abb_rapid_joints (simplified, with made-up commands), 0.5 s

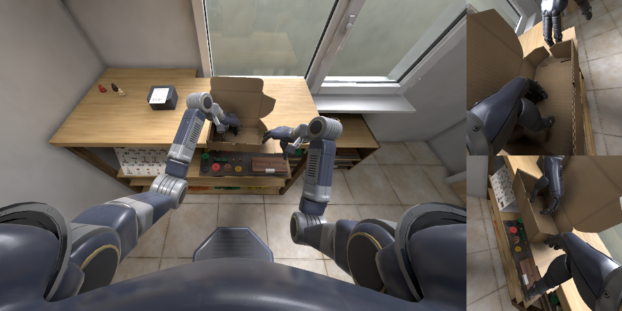R joints 11 20 -3 103 28 -96 -40, 474 -175 832, -1 0 -100, 75 66 -1, 96, tips 15 -12 123, 21 105 124, 4 106 125, -13 106 122, -28 104 102. L joints -5 41 -12 70 32 -84 -42, 557 15 818, -2 5 -100, -47 88 5, 42, tips 15 -19 124, 21 -74 125, 4 -76 125, -13 -76 122, -28 -77 109. Torso joints 531. Base. Head 0 58. Camera 98 0 1378, 53 0 -85, 0 -100 0
T_ROB_R: MoveAbsJ [11.2,19.5,-2.6,102.9,28.3,-95.9,-40.0], v10, fine, tool0;
T_ROB_R: g_MoveTo 96.0;
T_ROB_R: Set_thumb [14.7,-11.9,123.1];
T_ROB_R: Set_index [21.3,104.6,124.4];
T_ROB_R: Set_middle [4.0,106.1,125.2];
T_ROB_R: Set_ring [-12.6,106.4,121.9];
T_ROB_R: Set_little [-28.1,104.2,102.3];
T_ROB_L: MoveAbsJ [-5.2,40.7,-12.4,69.9,31.6,-84.4,-41.7], v10, fine, tool0;
T_ROB_L: g_MoveTo 41.5;
T_ROB_L: Set_thumb [14.9,-18.6,124.1];
T_ROB_L: Set_index [21.1,-74.1,124.8];
T_ROB_L: Set_middle [4.0,-76.1,124.8];
T_ROB_L: Set_ring [-12.6,-75.6,122.0];
T_ROB_L: Set_little [-27.6,-77.4,108.9];
Set_torso [530.6];
Set_base [0.0,0.0,0.0];
Set_head [0.0,58.0];

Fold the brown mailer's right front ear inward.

T_ROB_R: MoveAbsJ [5.2,17.1,-6.1,103.5,24.6,-90.5,-33.1], v150, fine, tool0;
T_ROB_R: Set_thumb [14.8,-12.1,123.2];
T_ROB_R: Set_index [21.1,106.4,124.4];
T_ROB_R: Set_middle [4.0,106.6,125.1];
T_ROB_R: Set_little [-28.0,104.3,102.8];
T_ROB_L: MoveAbsJ [-5.5,40.6,-12.9,68.1,30.6,-83.8,-41.7], v20, fine, tool0;
T_ROB_L: g_MoveTo 50.2;
T_ROB_L: Set_thumb [15.0,-19.0,124.1];
T_ROB_L: Set_index [20.1,-90.1,125.8];
T_ROB_L: Set_middle [4.2,-77.1,126.8];
T_ROB_L: Set_ring [-12.6,-74.9,121.9];
T_ROB_L: Set_little [-27.8,-77.0,108.9];
Set_torso [529.7];
Set_base [0.1,0.0,0.0];
Set_head [-0.1,57.9];
